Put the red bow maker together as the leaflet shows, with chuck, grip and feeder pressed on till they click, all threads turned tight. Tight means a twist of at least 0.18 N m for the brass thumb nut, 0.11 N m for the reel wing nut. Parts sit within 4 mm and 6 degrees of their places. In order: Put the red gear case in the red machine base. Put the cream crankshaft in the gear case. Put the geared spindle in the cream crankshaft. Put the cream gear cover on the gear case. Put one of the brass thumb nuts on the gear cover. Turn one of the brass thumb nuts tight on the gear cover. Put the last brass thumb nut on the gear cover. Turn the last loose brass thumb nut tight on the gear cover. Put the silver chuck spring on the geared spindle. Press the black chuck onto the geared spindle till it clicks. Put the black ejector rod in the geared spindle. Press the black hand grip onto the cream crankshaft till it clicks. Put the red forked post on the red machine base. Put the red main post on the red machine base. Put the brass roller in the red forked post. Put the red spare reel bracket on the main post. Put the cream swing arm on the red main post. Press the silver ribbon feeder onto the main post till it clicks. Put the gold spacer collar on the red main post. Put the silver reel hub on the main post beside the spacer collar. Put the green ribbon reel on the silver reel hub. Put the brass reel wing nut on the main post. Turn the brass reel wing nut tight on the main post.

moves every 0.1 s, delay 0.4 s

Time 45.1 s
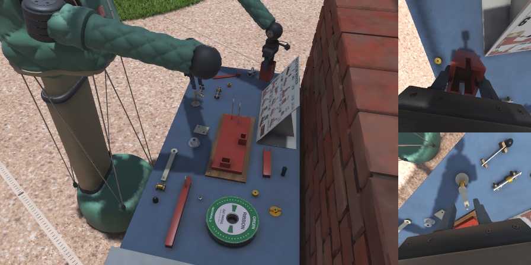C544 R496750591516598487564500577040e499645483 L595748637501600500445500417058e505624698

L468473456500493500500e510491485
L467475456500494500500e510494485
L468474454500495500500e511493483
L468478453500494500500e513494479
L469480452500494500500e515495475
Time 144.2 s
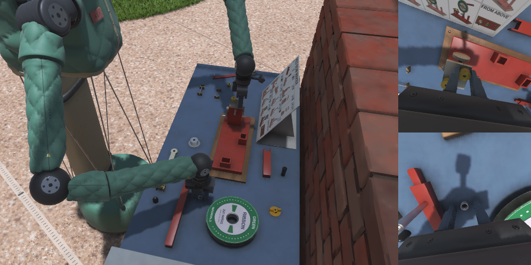C544 R500782438500600500598500478038e384698395 L547743544500600500477500403024e525629654

L500498502500555499500e502497492
L500498502500553500500
L500498502500555500500e502498492
L500498502500555500500e502497492
L500498502500554499500e502497492
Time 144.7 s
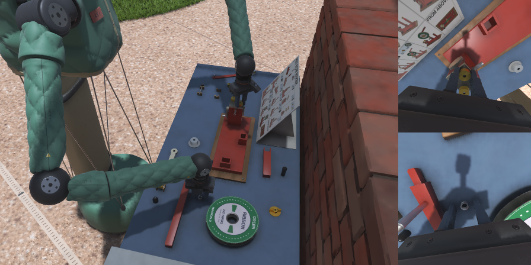C544 R500782438500600500598500478038e384697395 L547743544500600500406499466024e525627653

L500498501500553499500e502497492
L499498501500554500500
L499498501499553500500e502498492
Re507501503 L499498501499554500500
L499498501500554499500
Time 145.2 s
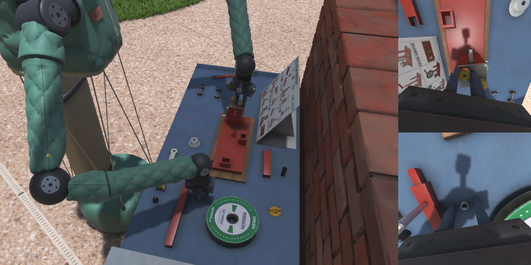C544 R500782439500600500598500478038e384697395 L547743544499600500419500559023e526624652

L499498501500553499500
L499498502499554500500
L499498502499556500500e501502495
L499498502500551500500
L499498502500533500500
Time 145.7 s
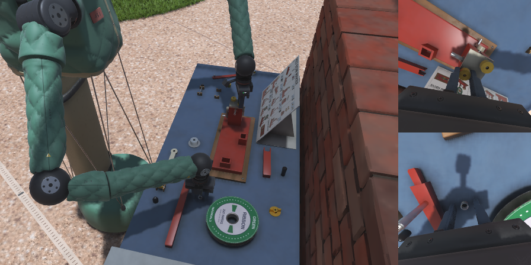C544 R500782438500600500598500478038e384697395 L548743544500600500513500599023e527620650

L499498502500514500500
hold
L500498502500501500504
hold
hold
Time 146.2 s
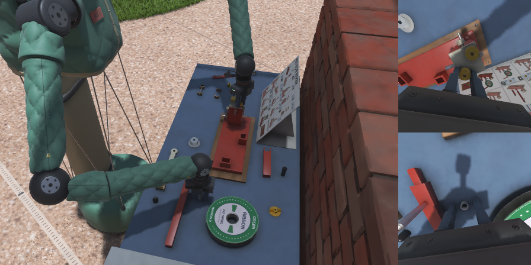C544 R500782438500600500598500478038e384697395 L547743544500600500579501562025e527620650

L500498502500514500500e501502494
Re506504504 L500498502500526500500
L500498502500521499500
Le501504495
L500499502500501500500
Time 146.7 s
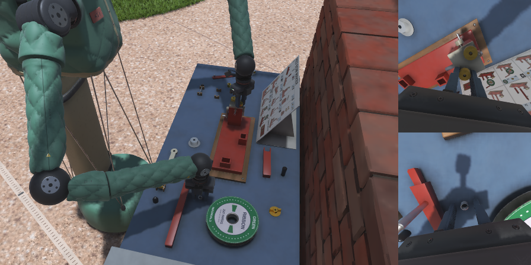C544 R500782439500600500598500478038e384697395 L547743544499600500580501561024e527620649

L500499502500500500504
hold
L500499502500496500510
L500499502500477500509e501503495
L500499501500456500500
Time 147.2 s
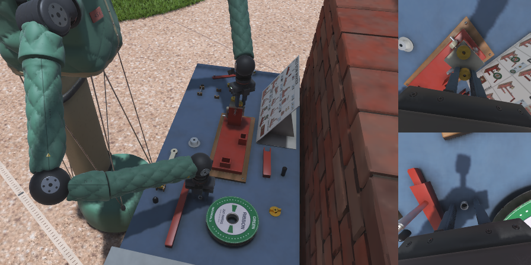C544 R500782439500600500598500478038e384697395 L547743544500600500593501538023e527619649

L499498500500446500500e501506495
L498498501500444500500
L499498501500445500500
L499499502500445500500e500509498
L499499502501445500500
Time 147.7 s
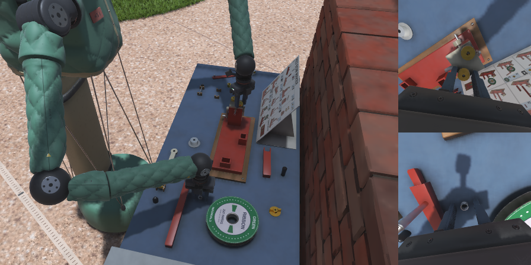C544 R500782439500600500598500478038e384698395 L548743544499600500569501572032e527620649

L499498501500445500500e501507494
L498500501500445500500
L499498501500445500500e500509498
L499499501500445500500e500509498
L500498501500446500500e500509497
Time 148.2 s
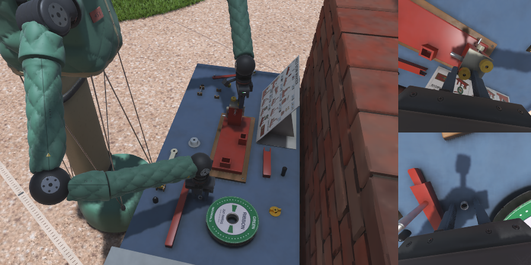C544 R500781439501600500598500478038e384697395 L548743544500600500487500599032e526621651

L499499501500445500500e500509498
L499498501500448500500
L498500501500468500500
L499498501500488500500e501503495
hold
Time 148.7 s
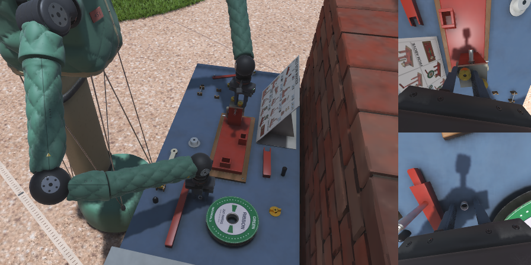C544 R500782439500600500598500478038e384697395 L548743544500600500409500542032e526624652

hold
hold
hold
L499499502500522500485
L499499501500543500500e501501494
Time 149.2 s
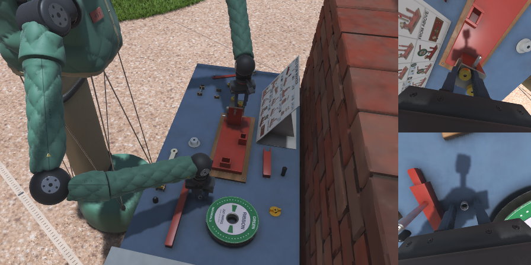C544 R500782439500600500598500478038e384697395 L548743544500600500400500494032e526625652

L499499501500551500500
L500499501500552500500e502497492
L500499501500553500500
L499499501499553500500e502498492
L499498501499554500500
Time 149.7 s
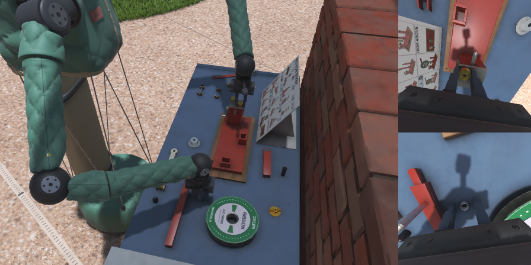C544 R500781439501600500598500478038e384696395 L547743544500600500409500541024e526624652

L500498501500554500500
L499498501500552499504e501502494
L499498501499549499500
L499498502499534500500e502500493
hold
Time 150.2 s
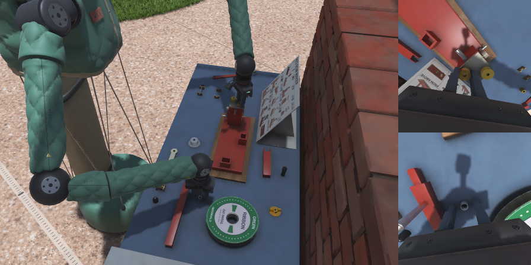C544 R500782438500600500598500478038e384697395 L547743544499600500473500596024e526622651

hold
hold
hold
hold
hold
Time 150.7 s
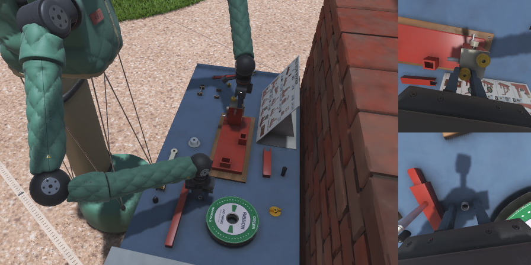C544 R500782438500600500598500478038e384699395 L547743544499600499529501596024e527620650

L499499502500514500500
L499499502500526499500
L499499502500521499500
L500498502500508500504
hold
L499498502
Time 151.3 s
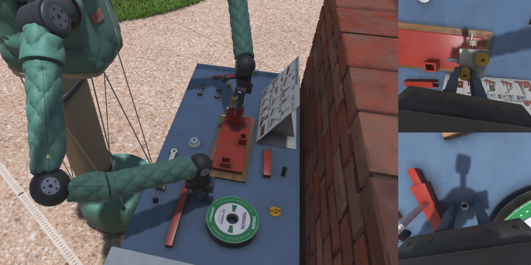C544 R500782439500600500598500478038e384698394 L547743544499600500541501591024e526620650

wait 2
L499498502500515500500e502500491
L499498502500527500500
L499498502500522500500
L500498502500509500504
hold
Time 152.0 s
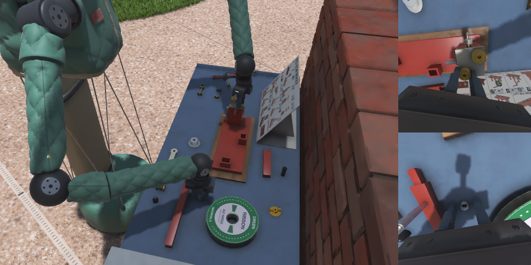C544 R500782439500600500598500478038e384698394 L547743544500600500552501585023e526621650

hold
hold
hold
L500498502500501500510
L500498502500501500507
hold
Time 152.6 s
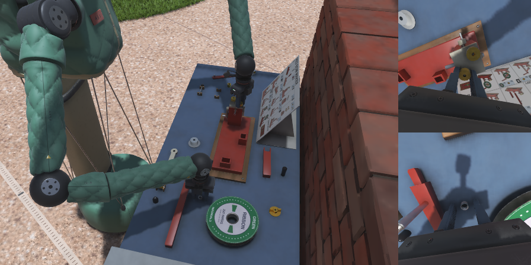C544 R500782439500600500598500478038e384699394 L547743544499600500572501569024e527620649

L498499500
R499492501 L498493500500499500500
R499481501 L498482500500498501500
R497468501498500501500 L496476493501494504500
R492457501494500502500e506497500 L492478480502489508500e504499477
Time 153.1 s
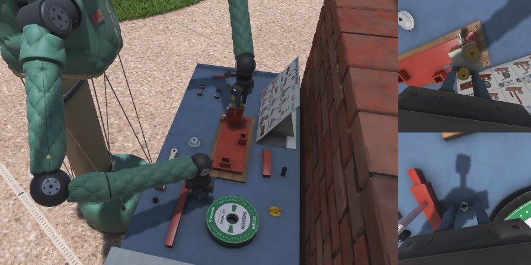C544 R500782439500600500598500478038e384699394 L548743544499600500573501568034e527619649

R480458503490500502500e502484492 L488487465503486510500e507507462
R464467507487500503500e496480488 L485496453503485511500e507517451
R452479509486500503500 L483505449503485511500e505525449
R445488512486501504500e486494494 L482508447503486511500e503529446
R444494510485501504500 L483510449503487510500e501531445
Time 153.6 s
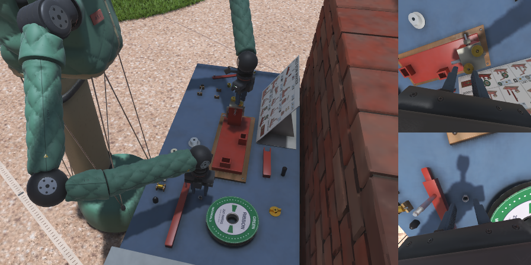C544 R497768439499600495598500478038e382693391 L545735538491600501564505576031e528617643

R443501509485500504500 L482514448502487510500e498534446
R448507503485500503500 L483512449502487509500e495532448
R453517498485500504500 L482514449502487509500e492534447
R465522494488500504500 L482518450502487509500e489537449
R482519492493500502500 L483517449502487509500e486537448
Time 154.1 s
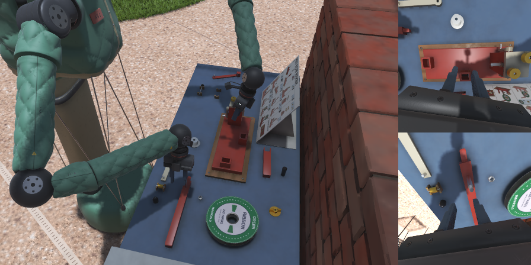C544 R474760443494596472598500478038e376688387 L538738513473596503543510590031e529627622

R493513493 L482518449502487509500e483538447
L481519450502487509500e480538447
R500499500 L481519451502487509500e476538448
L480519452502487510500e472539447
L478521452502487510500e467540446
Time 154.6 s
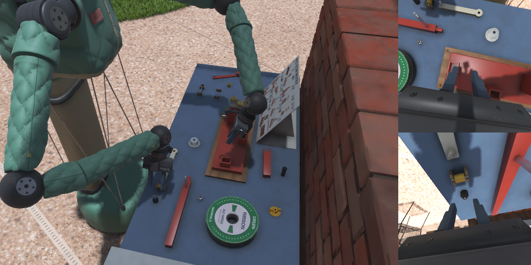C544 R454768441489587452598500478038e369688387 L529747486456590499519511598031e525642598

L478523453502486510500e463540446
L476524456502485510500e460540448
L475525462503485510500e457540453
L477522474502488508500e463533463
R499499502499500500500 L480518486501492505500e473523474
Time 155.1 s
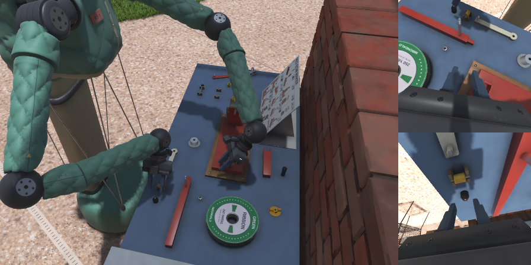C544 R454770440489587452598500478038e369688387 L518759456441580490491507599031e511663569

L487510496500496502500
L494503501
R500498501
hold
hold
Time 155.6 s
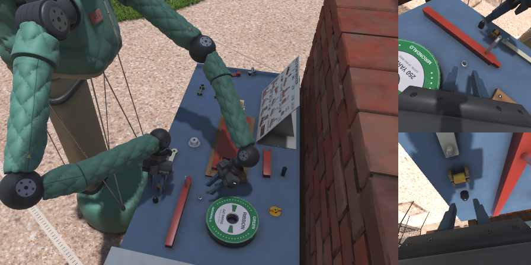C544 R454770440489587451598500478038e369688387 L508771441433571480471500596031e499675557

L492505499500500500507
R499498501 L486511498
L483513497
L486510498
L487509498
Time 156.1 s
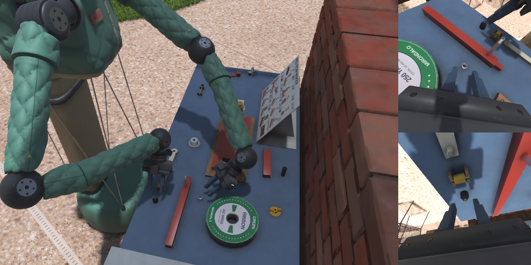C544 R454770440489586451598500478038e369689387 L506772440433571479470500595031e498676557

L491507499
L495503500
hold
hold
L499497502500500500462
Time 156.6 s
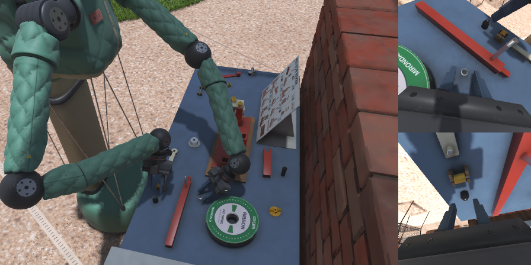C544 R454770440489586451598500478038e369689387 L500779438432571479470500595038e495680555

hold
L499498502
hold
hold
hold
L499496502
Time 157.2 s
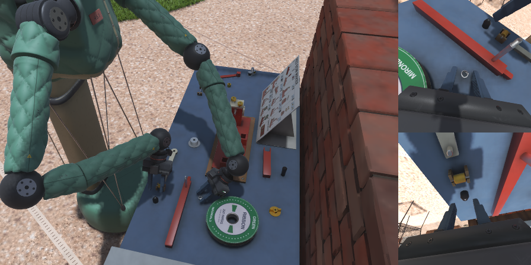C544 R454770440489586451598500478038e369689387 L499780438432571479470500595024e494681554

L499488503500500499500
L500479505501499498500e509487502
L505475517505496495500e523476514
L510476531510494491500e531467525
L514480541512492489500e531464529
L516481545513492489500e527461526
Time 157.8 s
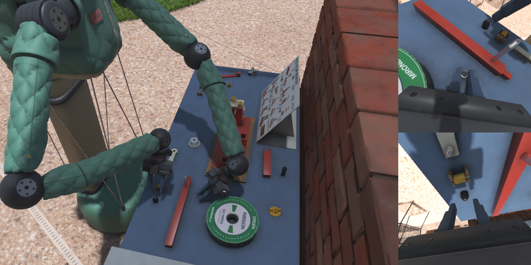C544 R454770440489587451598500478038e369689387 L499777439433571479470500595015e498678558

L518483547513492489500e523459522
L519485548513492488500e520458518
L519486548513492488500e516459515
L519488547513492489500e511462511
L519489546513492489500e508464507
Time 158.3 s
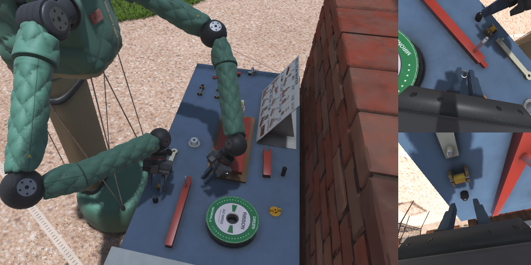C544 R454770440489586451598500478038e369689387 L505767456448585486457489590015e516655575

L519489545513491488500e507473510
L518490543513492488500e506488515
L518490541512492489500e505496517
L517491539513492489500e503496513
L517491537513491488500e502496508
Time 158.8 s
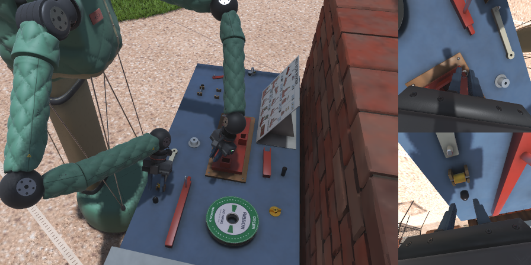C544 R454770440489586451598500478038e369688387 L515761478467594499442481579015e523636583

L516492534513492488500e501499504
L516492533513492488500e501504507
L514493531512492488500e500502501
L513493529512491488500e500505500
L513492526513492489500e499508497
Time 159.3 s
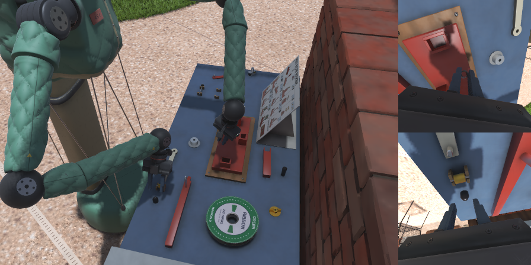C544 R454770440489586451598500478038e369688387 L524757499486598517427478564015e526628592

L511494524513492489500e498509493
L511492521512492488500e497505488
L509494519512491488500e497513489
L508494515513491488500e496514485
L506495512513492489500e494509477
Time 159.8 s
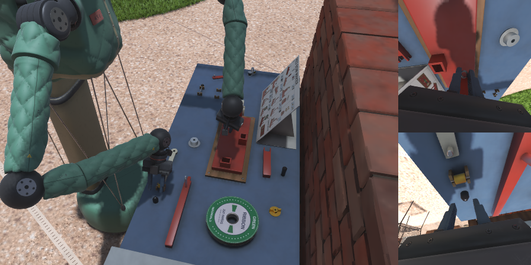C544 R454770440489587451598500478038e369689387 L532754514502593538414482547015e527628596

L505493509513492489500
L503495509511492489500
L501498512508495492500
L503497514
L502498511
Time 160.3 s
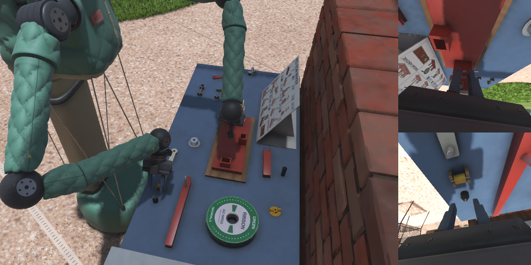C544 R454770440489586451598500478038e369688387 L538751523513578561404494529015e525629589

hold
hold
hold
hold
hold
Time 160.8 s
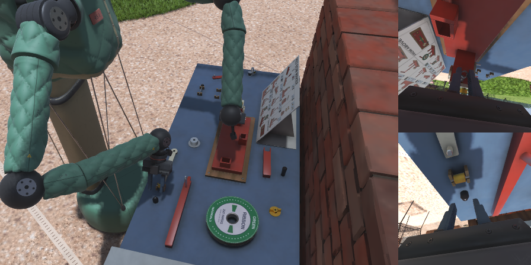C544 R454770440489586451598500478038e369688387 L539750528516571569403500522015e525629588

R499507497500500500507 L501499506500499500500
R499516492 L502499510
R498519490 L502499511500499500500
R497516491 L501498509
R497513493 L500498508e500502500
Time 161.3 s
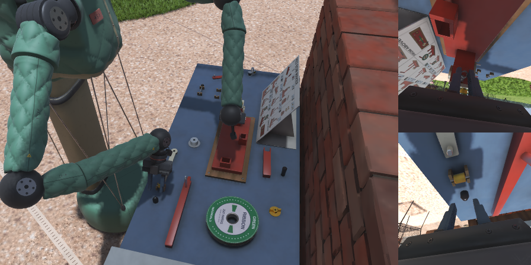C544 R454770440489587451598500478038e369688387 L539750528516571569403500522015e525629587

R498510495 L501498510e500501501
R499504498 L502499515e500502503
R499499500500500500500 L503499519
L504500522e501507508
L504501521e501512509
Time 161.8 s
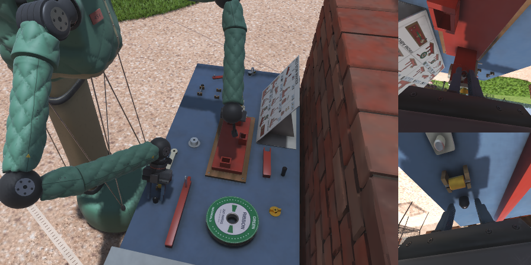C544 R453779435489587451598500478045e367689387 L540750532515571569402500521015e526628591

L501500510500500500500e500512503
hold
hold
R499499499
hold
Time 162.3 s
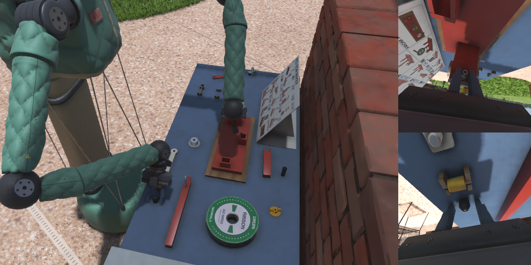C544 R453780435489587451598500478045e367689388 L542750538515571569402500521015e527628597

hold
hold
R500497502
hold
hold
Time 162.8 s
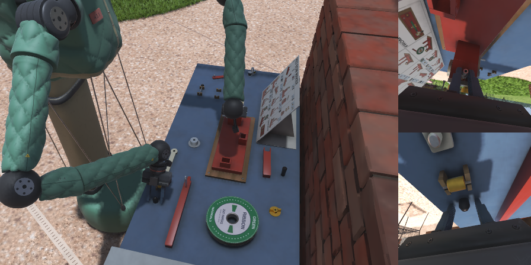C544 R453781434489587451598500478045e367689388 L542750538515570569402500521015e527629597

hold
R499499501500501500460 L499501501500500500510
R499499501500501500460 L499501501499500500508
R499498501500500500460 L499500501
R499498501500500500471
R499498501
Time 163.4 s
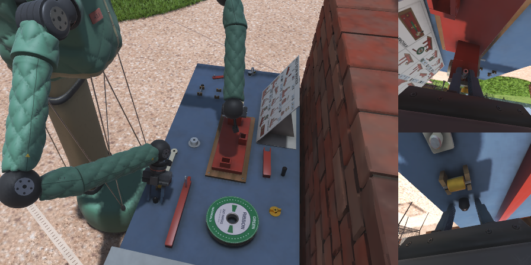C544 R453780435489587451598500478045e367689387 L542750538515571569402500521015e527629597

hold
R499492501 L498494496
R500483502 L497486489
R504476508505502501500 L495482483498497498500
R509474520512504502500 L492485480495492494500
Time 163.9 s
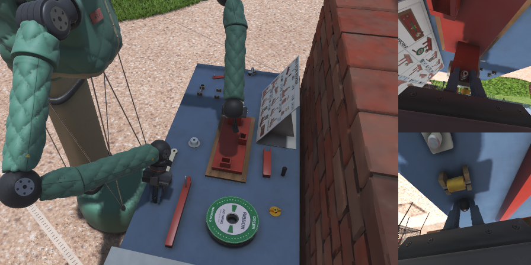C544 R453780435488587452597500477022e367689387 L542751538515571569402500521023e527629597

R517476531516506503500e515507503 L490489482492488490500
R525480537517507503500e522514508 L490492488491487489500
R530483540518507503500e526520513 L490494495490486490500
R534484541518507503500 L489495500490486491500e502500510
R535486542517507503500 L489497505491486491500e502500512
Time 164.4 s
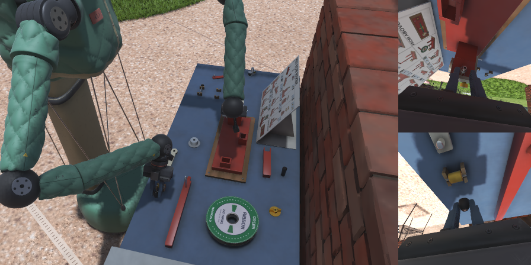C544 R456771440485591462596505474022e369688387 L539744530514574566401507513023e527626595

R538487542518507503500 L488497508491485491500e502501514
R538488542518506503500 L488498511491484491500
R539489542518506502500 L488500513490484492500
R539490542517507502500 L489500516491485492500
R540490541517507503500 L490500518491484493500
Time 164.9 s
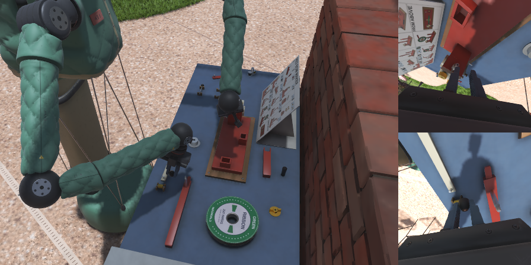C544 R473763461477597495592520466022e383699395 L534742529512582557404525485023e528624603

R539491539517507503500 L489500518491484494500
R539491539518507502500 L489501520491484494500e501504528
R539491538518507502500e532522532 L489501521491483494500
R538491536517507503500 L490501522492483494500
R539489536517507503500 L490500523492483495500
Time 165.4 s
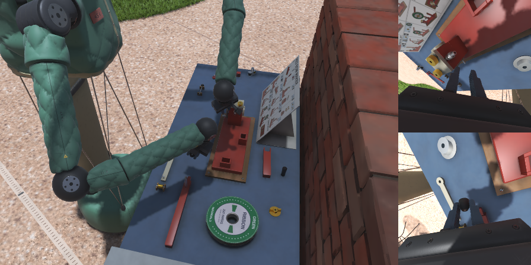C544 R493758480473593526586535464022e395710407 L529743535510588547416533457023e529624615

R536494536517507502500 L489504524492483496500
R535492533517507502500 L491502525491483496500
R533492531517507502500 L491502526492483496500
R530493529518507503500 L490503527492482496500
R527493527518507503500 L490503527492482497500
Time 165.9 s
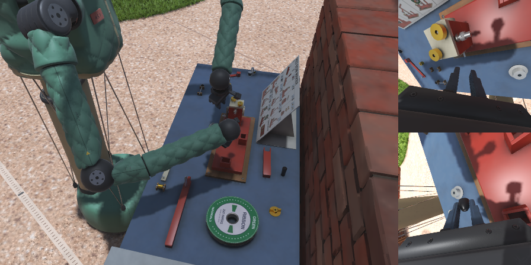C544 R514754500473577557579552468022e410720424 L524744546508593535437532429023e529625633

R523493525517507503500 L490503527492483498500
R519493523517507502500 L491503528492482498500e487508540
R513495521514506502500 L491504529492482498500
R508497519508504501500 L491504530492482499500
R504498514 L491504530493482500500
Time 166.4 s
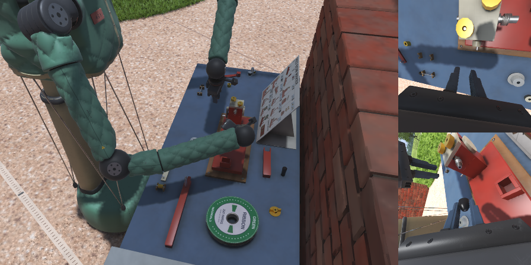C544 R533751517479551584572566478022e421729445 L519746561505598521469522407023e523629660

R500498507 L492504531493481500500
L492505531493481500500e477508541
R499499499 L492505530493482500500e476507539
L492504530493482501500e474506539
L491505531493482502500e472505539
